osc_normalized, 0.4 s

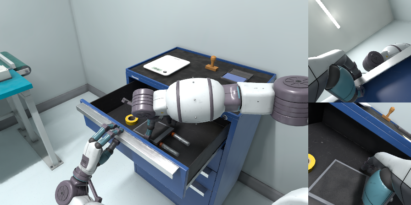R 758 317 713, 3 1 -100, 71 -71 1, 119, tips 21 -20 147, 30 137 149, 6 140 148. L 648 478 805, 71 -70 10, 7 -7 -100, 9, tips 22 -49 152, 30 -77 154, 6 -78 154. Camera 88 379 1327, 82 -5 -57, -6 -100 0

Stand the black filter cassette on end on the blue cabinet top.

[0.001, -0.002, -0.062, 0.000, 0.000, 0.000, -1.00, 0.001, -0.080, -0.018, 0.000, 0.061, -0.016, 0.000, 0.019, 0.002, 0.000, 0.000, 0.000, 0.000, 0.000, 0.000, 1.00, 0.000, 0.000, 0.000, 0.000, 0.000, 0.000, 0.000, 0.000, 0.000]
